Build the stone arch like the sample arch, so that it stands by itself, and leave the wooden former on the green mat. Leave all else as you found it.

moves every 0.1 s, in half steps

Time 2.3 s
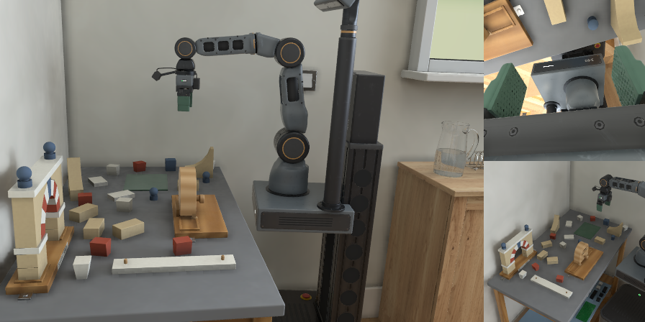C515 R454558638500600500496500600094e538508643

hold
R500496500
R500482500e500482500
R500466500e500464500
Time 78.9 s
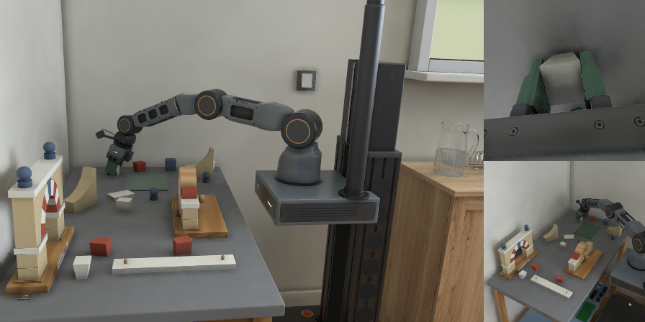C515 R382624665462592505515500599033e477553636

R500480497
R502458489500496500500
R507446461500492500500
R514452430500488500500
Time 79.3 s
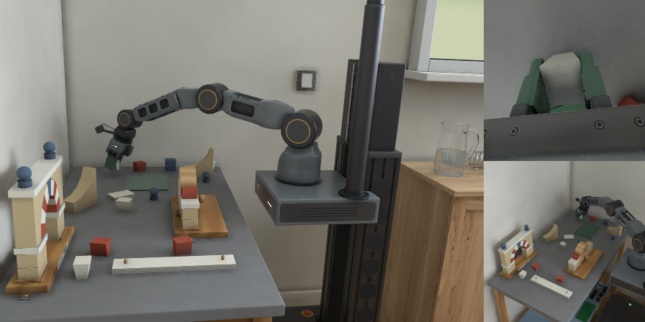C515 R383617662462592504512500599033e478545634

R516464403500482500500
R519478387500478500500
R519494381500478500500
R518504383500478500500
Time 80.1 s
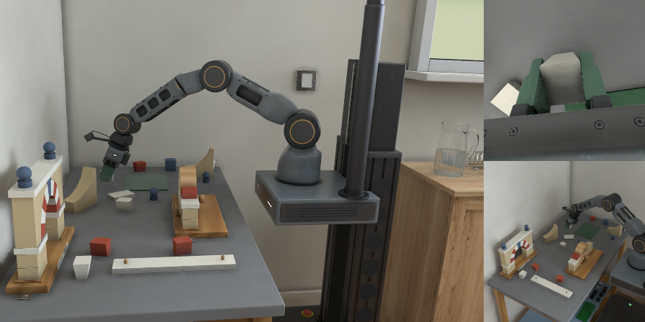C515 R390617619462592494485500599033e481528616

R505538473
R501530490
R500518497500498500500
R500508500500498500515
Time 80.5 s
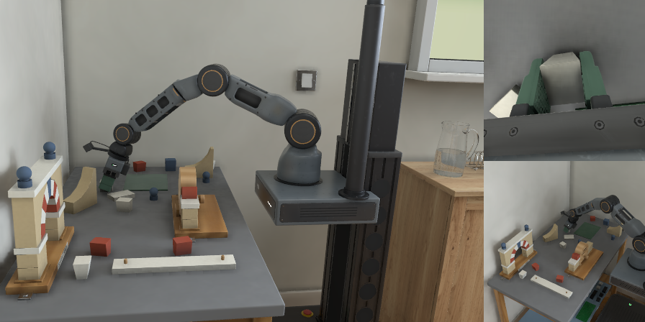C515 R390624616462592493482500598033e479531614

hold
hold
R499500502
hold
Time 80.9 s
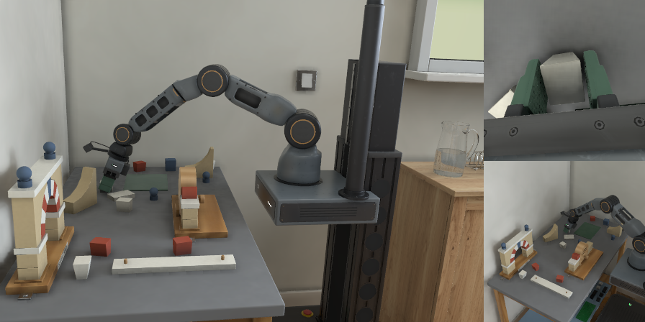C515 R390624616462592493482500598045e479531614

hold
hold
hold
R507474501
R511446502501498498514
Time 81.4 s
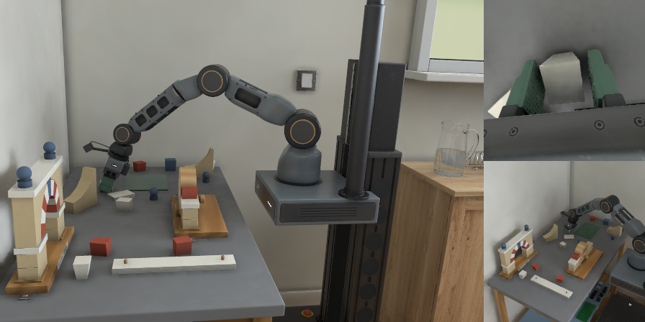C515 R390623616462592493482500598048e479530614

R515420498502486491500
R521418492504472480500
R528426480508460473500
R540446466511456472500
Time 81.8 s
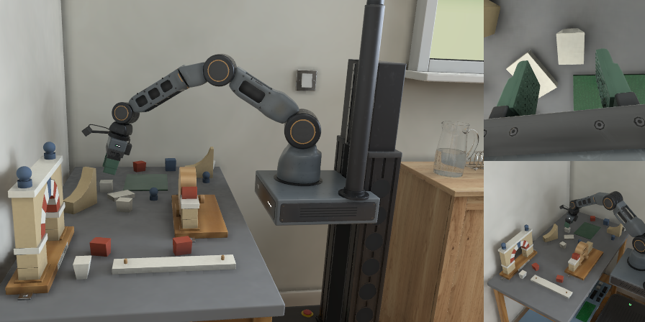C515 R395606614475596491465500594062e484522614

R548482454514454472500
R552514450515456473500
R544542456515462476500
R535552466513468482500
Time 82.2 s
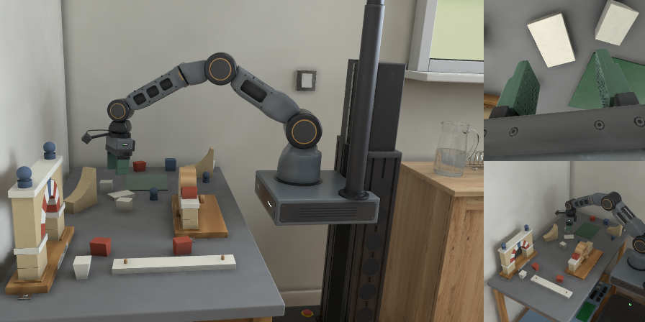C515 R405607605495600496438500579062e484522608

R519554482509482489500
R507548492
R500530500
hold
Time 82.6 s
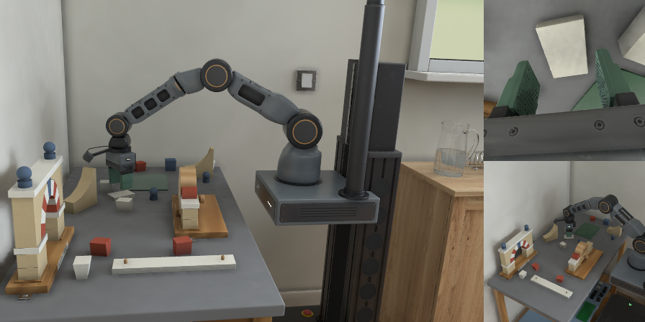C515 R407617602500600500432500573062e481526606

hold
hold
R500516500
R500530500
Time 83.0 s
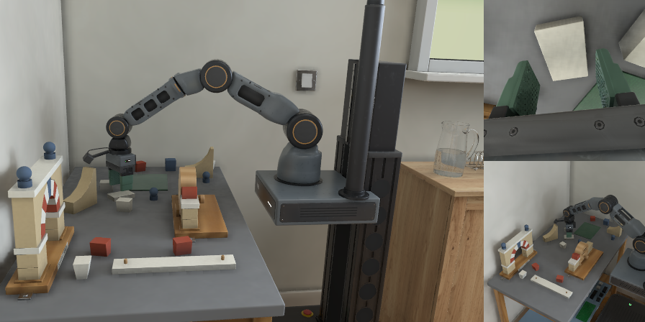C515 R407619602500600500432500573062e481527606

R500536500
R500530500500498500500
R500524500
R500518500500500500460
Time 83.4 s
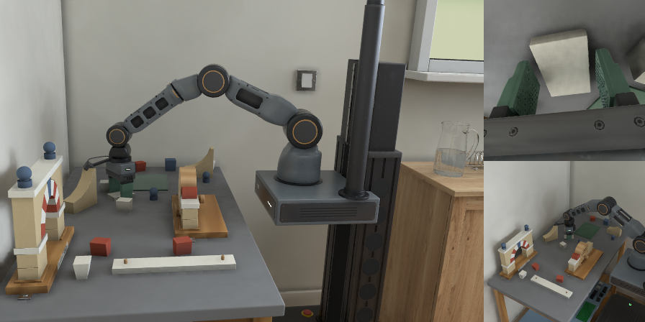C515 R407625602500600500432500573062e479530606

R500510500500500500460
R500504500500500500460
R500502500
hold
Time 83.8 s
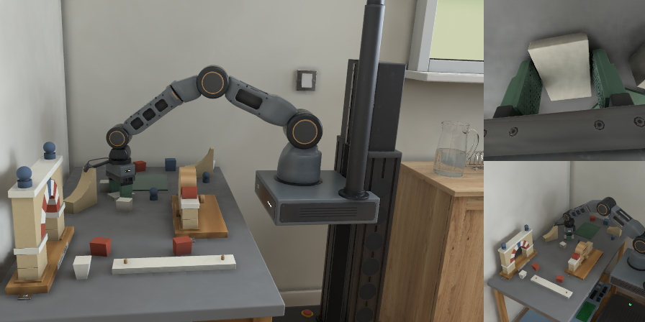C515 R407626602500600500432500573052e479531606

R500500500500500500460
R500500500500500500460
R500500500500500500490
R500500500500500500490
R500500500500500500490
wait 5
R503476500500496500500
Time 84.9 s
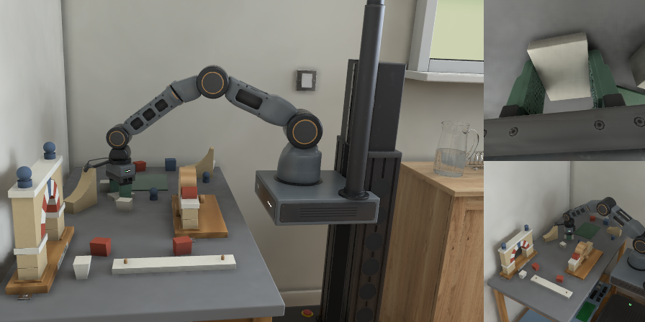C515 R407626602500600500431500573047e479531606

R513452498500490500500
R539428495500476500500
R569424491500462500500
R590426488500450500500
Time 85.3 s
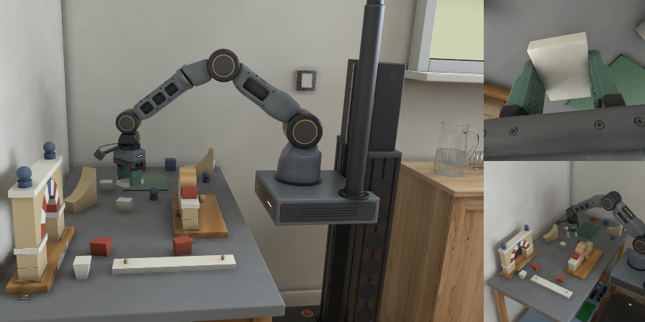C515 R415614601499600500421499561047e486518606

R600436486501442498500
R604446484501440498500
R607452484500438497500
R611460483500438497500
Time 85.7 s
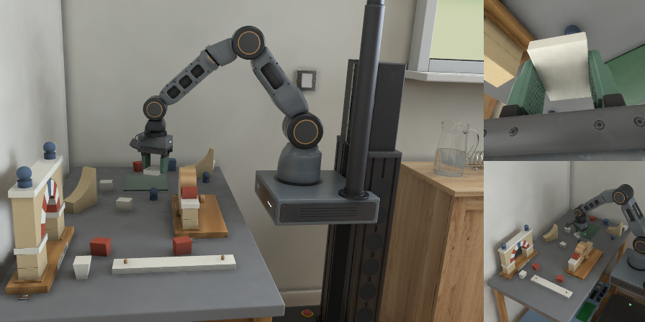C515 R439601598499600500402499518047e503501605

R611470480501442498500
R602484478500452500500
R588500478498462499500
R557520481500476497500
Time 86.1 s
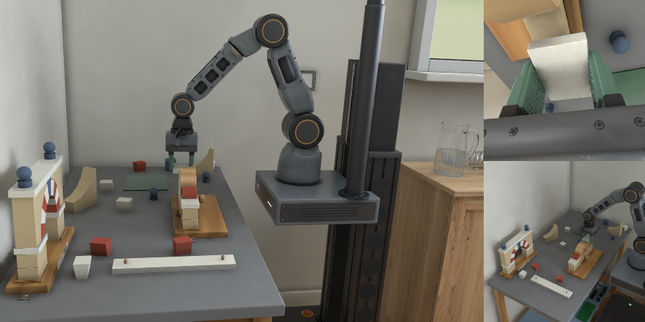C515 R458599593499600500401499486047e519492604

R527532484501486498500
R509524489
R503508497
hold
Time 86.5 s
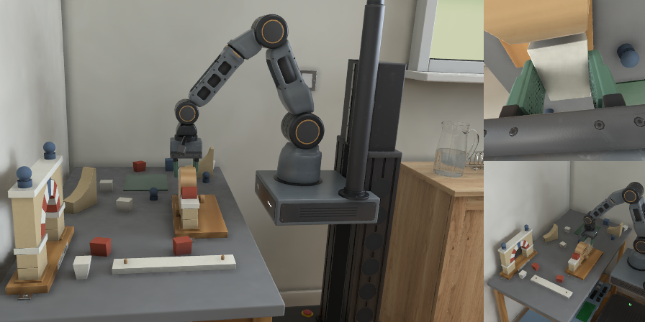C515 R461603592500600501402500482047e519493603

hold
R500508497
R501514496
R501516496
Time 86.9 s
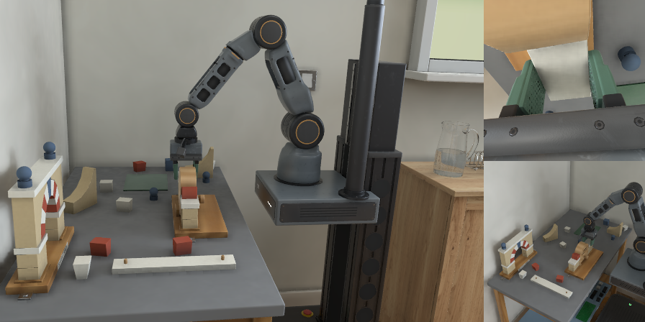C515 R461605591500600501402500482047e518493602

R501514496
R500510497
R498506499500500500515
hold
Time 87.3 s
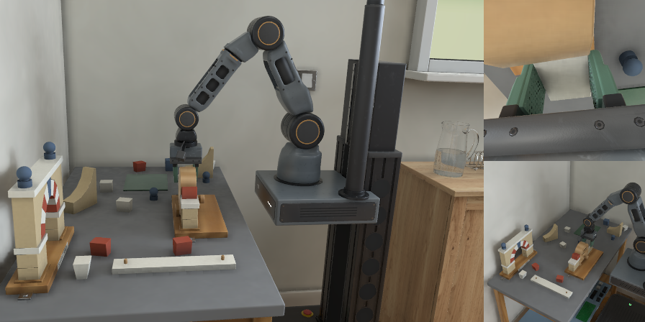C515 R460607591500600501402500482047e516494602

hold
hold
hold
hold
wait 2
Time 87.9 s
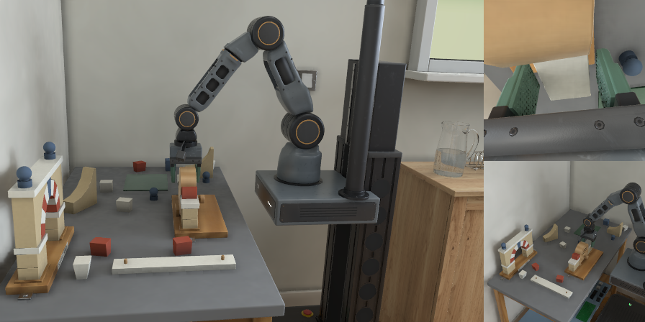C515 R460607591500600501402500482062e516494602

R500476500
R496454507503498500492
R482450530509496502500
R467462556516492503500
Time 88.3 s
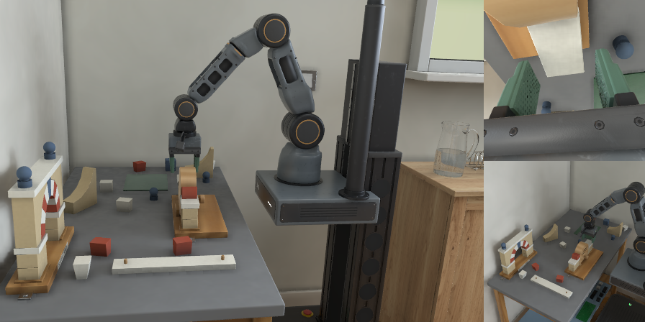C515 R458599595499600505402500480057e520492603

R450476584522486506500
R442488603529482507500
R438496613535480509500
R434502615539480513500
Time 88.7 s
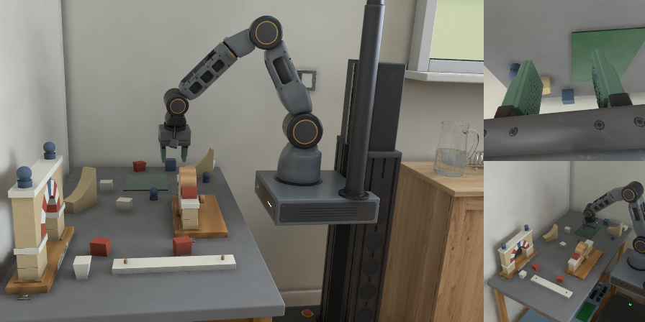C515 R446596616492597525405500468054e516494607

R434504615539478516500
R434508612540476519500
R436510606538476520500
R437510599535478520500
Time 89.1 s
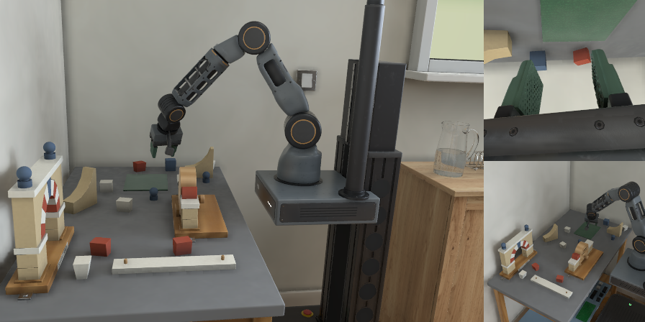C515 R433598639475584547412500453054e509498611

R442512590532480518500
R448512584530482518500
R450514578527482518500
R450516578524484518500
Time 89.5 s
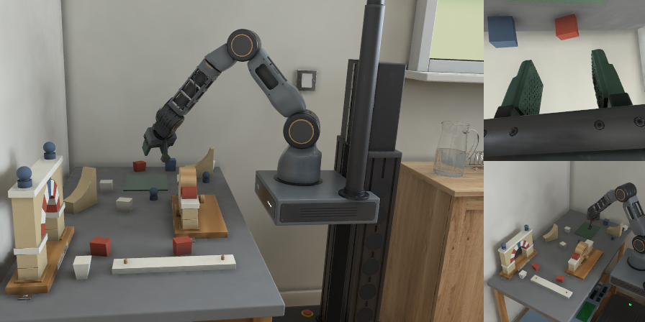C515 R422600657458570559419500442054e501503617

R450520578522484517500
R450522578521484518500
R452528573518486516500
R456534565515488513500
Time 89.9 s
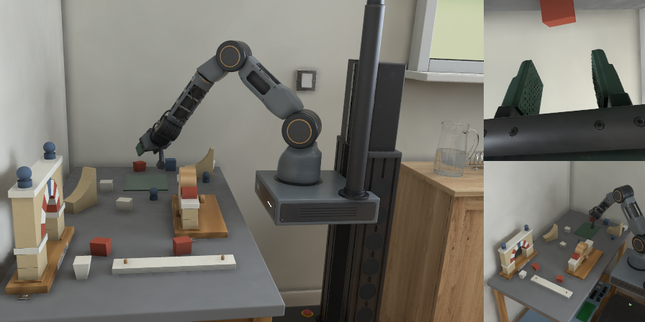C515 R412605673445555563425500434054e493512625

R465538549512492511500
R475538531506494508500
R488526514
hold
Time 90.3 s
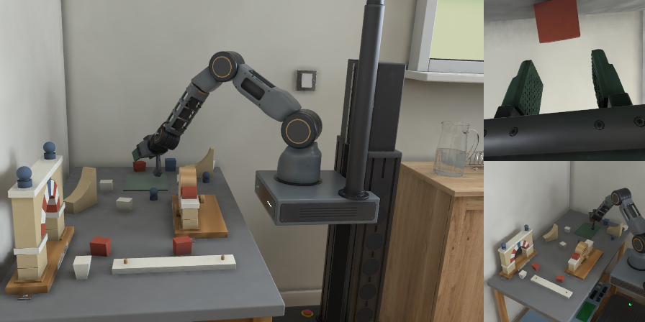C515 R407611679441550563427500432054e488521630

hold
hold
hold
R495518506
R488536514
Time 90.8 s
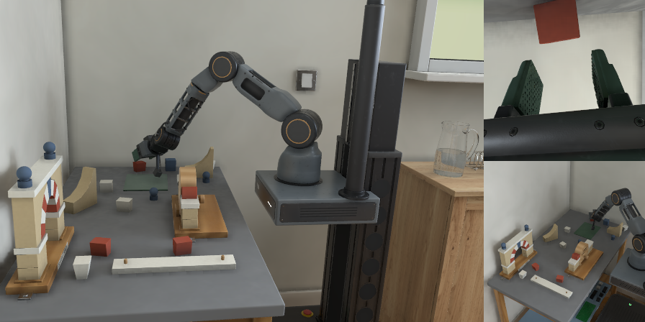C515 R407612679441550563427500431054e488522630

R486546517
R488538514
R492530509
R493522505502500501460
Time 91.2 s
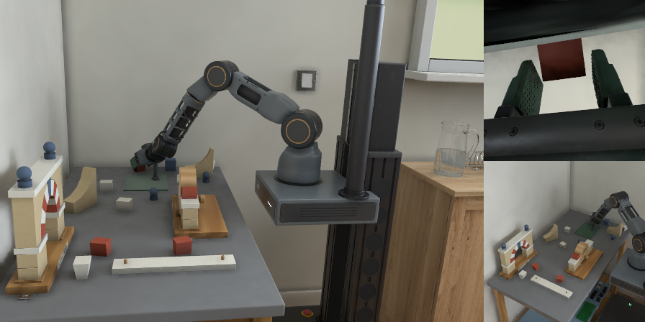C515 R405620682441550563427500432054e484529633

R496512502502500501460
R499506502500500500460
hold
R500500500500500500460
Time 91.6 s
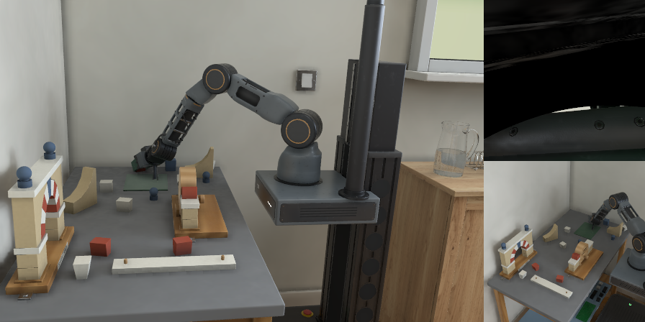C515 R404622682441550563427500432040e483531633

R501500498500500500490
R500500500500500500490
R500500500500500500490
hold
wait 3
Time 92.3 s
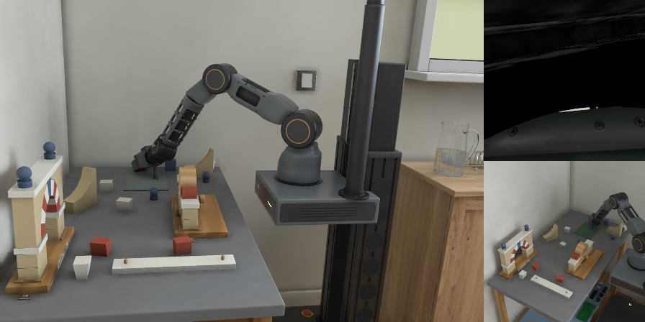C515 R404622682441550563427500432040e483531633

R504478495497502497500
R508458488494502495500
R522444466489506491500
R539450444483510486500
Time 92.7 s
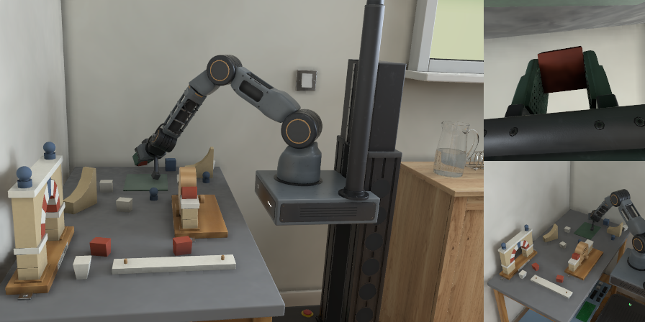C515 R407614678445556562425500434040e486524631

R546458432479512482500
R546466432477512480500
R544474435477512480500
R541478438476512482500
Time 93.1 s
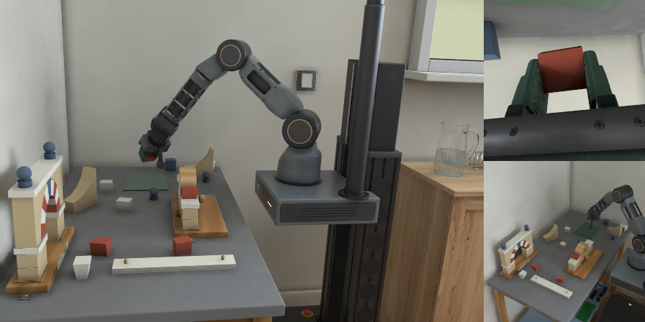C515 R417607663459572556420500441040e494511623

R541480438475512483500
R541482438475512483500
R544482435473512482500
R548482427470514479500
